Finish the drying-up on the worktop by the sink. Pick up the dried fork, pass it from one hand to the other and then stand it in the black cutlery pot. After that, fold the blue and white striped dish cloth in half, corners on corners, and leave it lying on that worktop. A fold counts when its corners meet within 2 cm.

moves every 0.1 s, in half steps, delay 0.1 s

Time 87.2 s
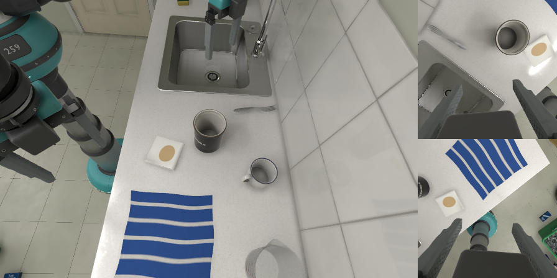C562 R450586283500600500428500430080e384538279 L514594368500600499428499430080e471535421

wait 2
L503498505500498500500
L508498512498494498500
L513496518498490498500
L516496525496488497500
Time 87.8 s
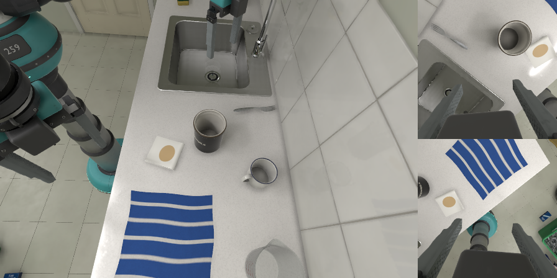C562 R450586283500600500428500430080e384538279 L515593370501600498430500428080e471535422

L519496532497484495500
L524496539497482495500e489506527
L525498545495478495500e489508529
L526500549493476495500e490516535
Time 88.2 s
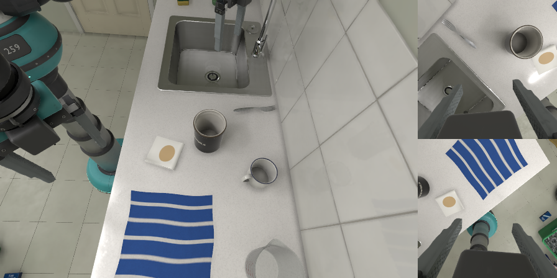C562 R450586283500600500428500430080e384538279 L520592378504600496440499420080e470537427

L527504553493474495500e490522537
L527508555492472497500e490526535
L525516555492470499500e490532535
L523522555492470499500e492536533
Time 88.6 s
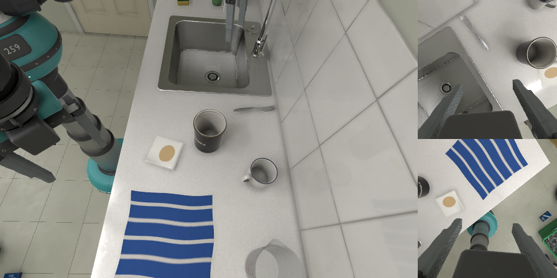C562 R450586283500600500428500430080e384538279 L525594389509599490458495409080e467542435

L522528550490470500500e493542531
L519536544489470502500e496546526
L518542536489470502500
L516548525489470502500
